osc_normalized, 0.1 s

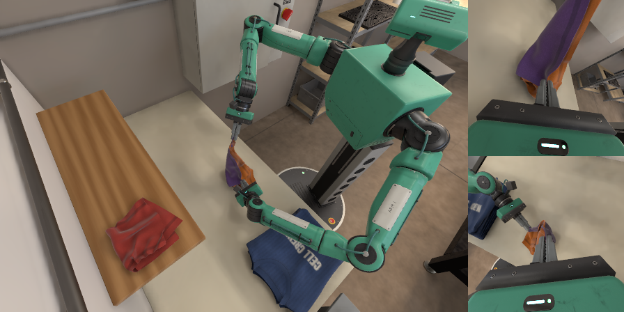R 582 -111 1042, 36 46 -81, 79 -62 -1, 3. L 570 23 857, -10 -86 -49, -89 -14 44, 2. Base. Camera 818 473 1776, -22 -54 -81, -95 31 5

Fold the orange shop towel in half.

[0.053, -0.010, -0.065, -0.003, 0.007, 0.042, 0.99, 0.013, -0.004, -0.044, 0.062, 0.062, 0.001, 1.00, 0.000, 0.000, 0.000]
